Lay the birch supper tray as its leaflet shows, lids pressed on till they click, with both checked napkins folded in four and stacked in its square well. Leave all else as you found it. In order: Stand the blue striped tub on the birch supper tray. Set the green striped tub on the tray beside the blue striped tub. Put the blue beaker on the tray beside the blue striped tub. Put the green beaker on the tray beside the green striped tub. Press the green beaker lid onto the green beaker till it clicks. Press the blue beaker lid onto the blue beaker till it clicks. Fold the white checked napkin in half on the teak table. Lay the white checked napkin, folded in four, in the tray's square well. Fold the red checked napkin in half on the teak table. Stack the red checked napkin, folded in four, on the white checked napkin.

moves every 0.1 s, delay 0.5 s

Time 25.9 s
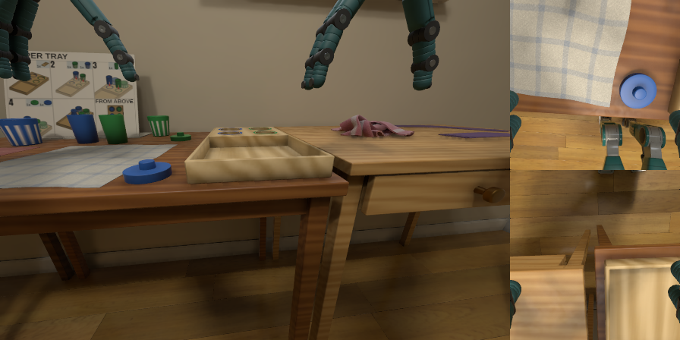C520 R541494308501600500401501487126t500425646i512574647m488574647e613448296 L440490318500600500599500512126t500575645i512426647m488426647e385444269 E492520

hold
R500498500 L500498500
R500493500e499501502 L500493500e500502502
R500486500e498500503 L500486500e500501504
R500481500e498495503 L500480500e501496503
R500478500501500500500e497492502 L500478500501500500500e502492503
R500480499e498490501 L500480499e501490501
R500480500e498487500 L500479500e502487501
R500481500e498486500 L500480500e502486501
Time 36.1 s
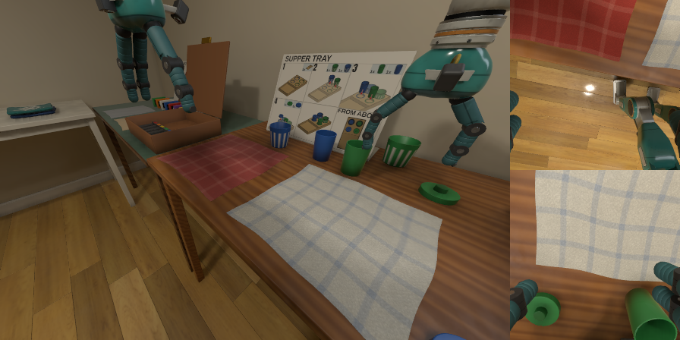C532 R574536318500600500419500559101t500440646i512559647m488559647e588475245 L466515325500600500580500440126t500575645i512426647m488426647e394446305 E536532

B529536517
B528535516
B527533515
B526531514
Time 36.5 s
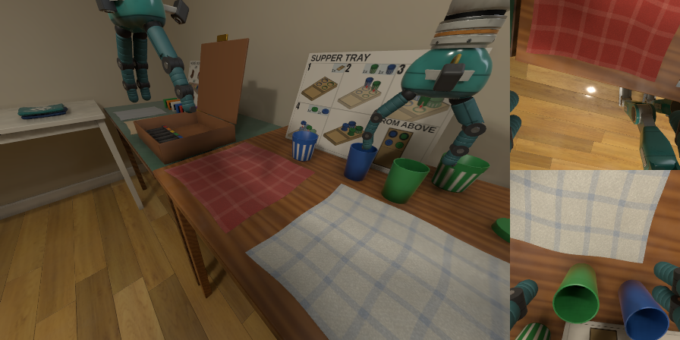C532 R574536318500600500419501559101t500440646i512559647m488559647e588475245 L466515325500600500580500440126t500575645i512426647m488426647e394446305 E536532

B524529513
B522527512
B520525511
B517521510
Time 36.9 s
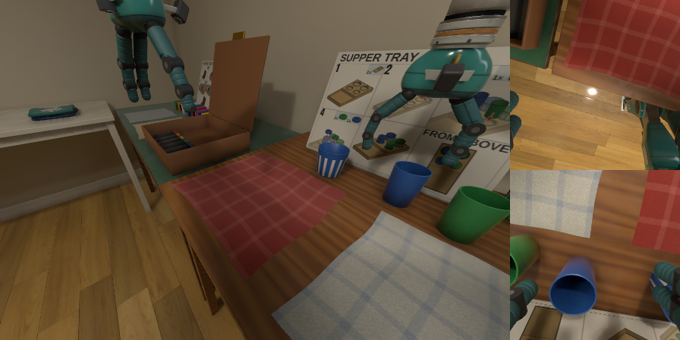C532 R574536318500600500419501559101t500440646i512559647m488559647e588475245 L466515325500600500580500440126t500575645i512426647m488426647e394446305 E536532

B515518509
B513515507
B510512506
B507509504
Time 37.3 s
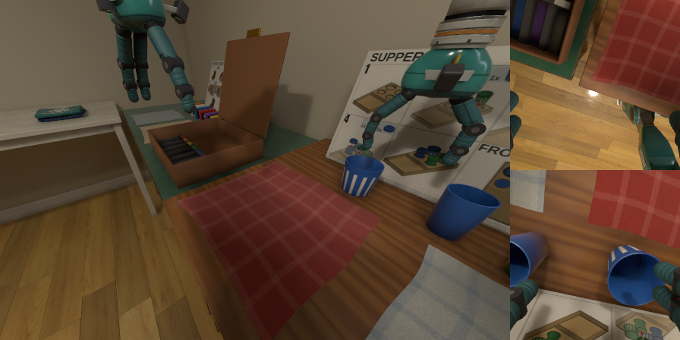C532 R574536318500600500419501559101t500440646i512559647m488559647e588475243 L466515325500600500580500440126t500575645i512426647m488426647e395446304 E536532

B504505502
B502502501
hold
hold
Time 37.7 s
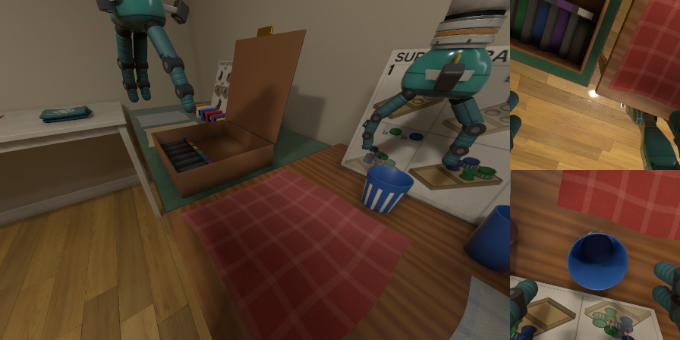C532 R574536318500600500419501559101t500440646i512559647m488559647e588475244 L466515325500600500580500440126t500575645i512426647m488426647e395446304 E536532

hold
hold
R501511495t500502500i500499500m500499500
R502522490t500506501i500496501m500496501
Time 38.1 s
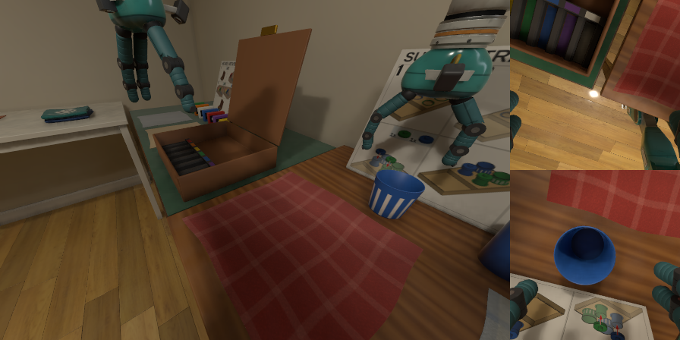C532 R574536318500600500419501559101t500440646i512559647m488559647e588475245 L466515325500600500580500440126t500575645i512426647m488426647e394446305 E536532

R503527490t500505500i500496500m500496500
R502526494i500496500m500496500
R500526497i500497499m500497499
R500522499i500497500m500497500
R500512500t500498500i500500499m500500499
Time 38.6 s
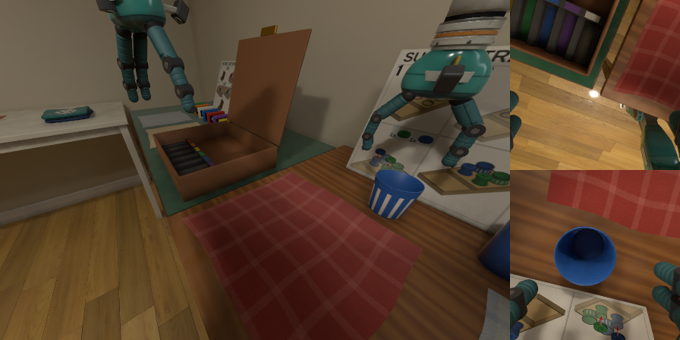C532 R574538317500600500419501559101t500441646i512559647m488559647e589476245 L466515325500600500580500440126t500575645i512426647m488426647e394446305 E536532

R500504500t500505500i500495500m500495500
Rt500502500i500499500m500499500
Rt500504500i500497500m500497500
Rt500501500i500496500m500496500
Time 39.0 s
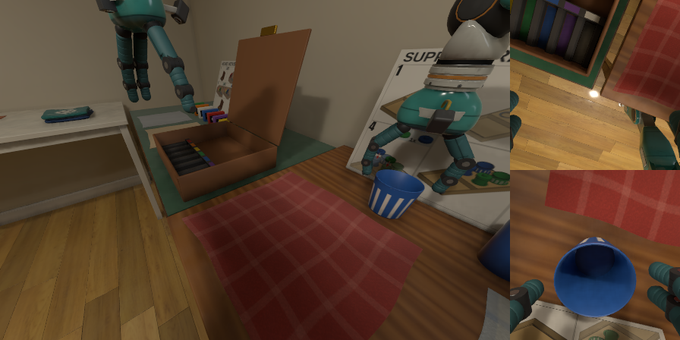C532 R574550314500600500419501559091t500446646i512554647m488554647e590483242 L466515325500600500580500440126t500575645i512426647m488426647e394446305 E536532

Rt500503500i500495500m500495500
Rt500503500i500495500m500495500
Rt500503500i500495500m500495500
Rt500503500i500495500m500495500
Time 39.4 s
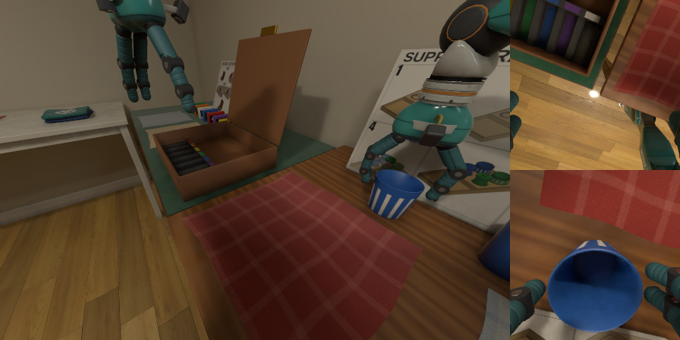C532 R574553314500600500419501559086t500448646i512551647m488551647e590485242 L466515325500600500580500440126t500575645i512426647m488426647e394446305 E536532

Rt500503500i500495500m500495500
Rt500503500i500495500m500495500
R500501500t500503500i500495500m500495500
Rt500503500i500495500m500495500
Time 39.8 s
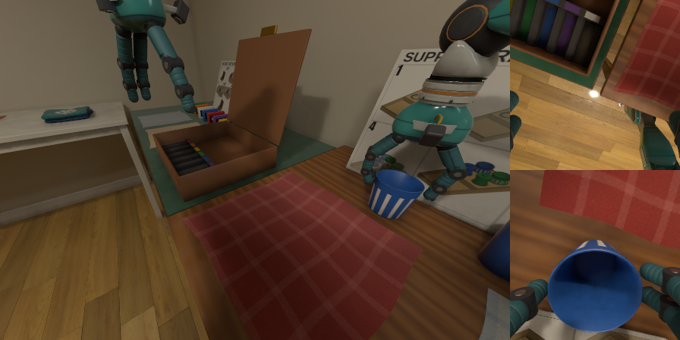C532 R574553314500600500419501559078t500451646i512546646m488546646e590485242 L466515325500600500580500440126t500575645i512426647m488426647e394446305 E536532

Rt500499500i500495500m500500501
Rt500504500i500497500m500497500
Rt500511499i500494499m500493499
Rt500517498i500490499m500488498
